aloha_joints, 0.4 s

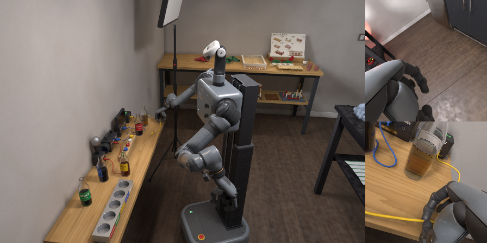R joints -58 65 11 107 43 -22 51, 266 -593 12, 0 18 -98, 81 -58 -10, 0, tips 17 39 107, 24 50 108, 6 45 63, -14 43 56. L joints 47 0 74 114 -70 -104 61, 259 581 250, 26 3 -96, 85 -49 21, 10, tips 17 -28 108, 26 -65 109, 6 -44 75, -13 -41 67. Torso joints 716. Base. Camera 631 1294 1084, -24 -84 -49, -96 28 1
[0.820, 0.007, 1.292, 1.992, -1.223, -1.822, 1.063, 0.10, 0.017, -0.028, 0.108, 0.026, -0.065, 0.109, 0.006, -0.044, 0.075, -0.013, -0.041, 0.067, -1.011, 1.132, 0.192, 1.871, 0.753, -0.390, 0.891, 0.00, 0.017, 0.039, 0.107, 0.024, 0.050, 0.108, 0.006, 0.045, 0.063, -0.014, 0.043, 0.056, 0.716, 0.000, 0.000, 0.000]

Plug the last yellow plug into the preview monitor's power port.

[0.819, 0.007, 1.292, 1.992, -1.224, -1.822, 1.063, 0.10, 0.017, -0.028, 0.108, 0.026, -0.065, 0.109, 0.006, -0.044, 0.074, -0.013, -0.041, 0.067, -1.011, 1.157, 0.186, 1.853, 0.784, -0.370, 0.875, 0.00, 0.018, 0.045, 0.104, 0.023, 0.044, 0.105, 0.006, 0.045, 0.064, -0.013, 0.043, 0.056, 0.716, 0.000, 0.000, 0.000]
